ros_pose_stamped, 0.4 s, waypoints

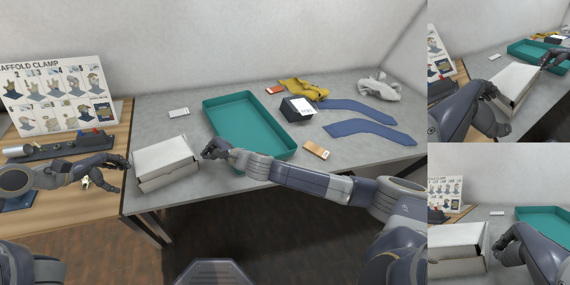R 496 34 74, 8 67 -74, 98 8 18, 0, tips 13 42 124, 22 49 125, 4 54 125, -12 51 121, -28 53 110. L 378 285 120, -5 -51 -86, -100 4 3, 68, tips 15 -5 124, 21 -88 125, 4 -88 126, -13 -88 122, -27 -89 109. Base. Head 0 50. Camera 109 1 614, 64 0 -77, 0 -100 0
right_pose: {position: {x: 0.4960, y: 0.0337, z: 0.0744}, orientation: {x: -0.607, y: -0.707, z: -0.303, w: 0.200}}
right_gripper: {position: 0.0000}
right_thumb: {thumb_x: 0.0127, thumb_y: 0.0417, thumb_z: 0.1236}
right_index: {index_x: 0.0217, index_y: 0.0492, index_z: 0.1252}
right_middle: {middle_x: 0.0042, middle_y: 0.0535, middle_z: 0.1249}
right_ring: {ring_x: -0.0125, ring_y: 0.0509, ring_z: 0.1214}
right_little: {little_x: -0.0279, little_y: 0.0526, little_z: 0.1096}
left_pose: {position: {x: 0.3784, y: 0.2851, z: 0.1195}, orientation: {x: 0.670, y: -0.693, z: 0.174, w: 0.203}}
left_gripper: {position: 0.0678}
left_thumb: {thumb_x: 0.0150, thumb_y: -0.0054, thumb_z: 0.1243}
left_index: {index_x: 0.0209, index_y: -0.0884, index_z: 0.1252}
left_middle: {middle_x: 0.0039, middle_y: -0.0879, middle_z: 0.1256}
left_ring: {ring_x: -0.0126, ring_y: -0.0878, ring_z: 0.1218}
left_little: {little_x: -0.0274, little_y: -0.0887, little_z: 0.1094}
base: {forward: 0.0000, left: 0.0000, turn_left: 0.000}
head: {pan: -0.001, tilt: 0.879}

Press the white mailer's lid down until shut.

right_pose: {position: {x: 0.4955, y: 0.0334, z: 0.0746}, orientation: {x: -0.607, y: -0.707, z: -0.303, w: 0.200}}
right_thumb: {thumb_x: 0.0137, thumb_y: 0.0446, thumb_z: 0.1227}
right_index: {index_x: 0.0221, index_y: 0.0505, index_z: 0.1251}
right_middle: {middle_x: 0.0040, middle_y: 0.0542, middle_z: 0.1244}
right_ring: {ring_x: -0.0126, ring_y: 0.0505, ring_z: 0.1219}
right_little: {little_x: -0.0279, little_y: 0.0525, little_z: 0.1096}
left_pose: {position: {x: 0.3974, y: 0.2558, z: 0.1120}, orientation: {x: 0.600, y: -0.762, z: 0.213, w: 0.120}}
left_gripper: {position: 0.0680}
left_thumb: {thumb_x: 0.0151, thumb_y: -0.0049, thumb_z: 0.1247}
left_index: {index_x: 0.0208, index_y: -0.0885, index_z: 0.1250}
left_middle: {middle_x: 0.0039, middle_y: -0.0886, middle_z: 0.1256}
left_ring: {ring_x: -0.0126, ring_y: -0.0885, ring_z: 0.1218}
left_little: {little_x: -0.0275, little_y: -0.0905, little_z: 0.1084}
base: {forward: 0.0002, left: 0.0001, turn_left: 0.000}
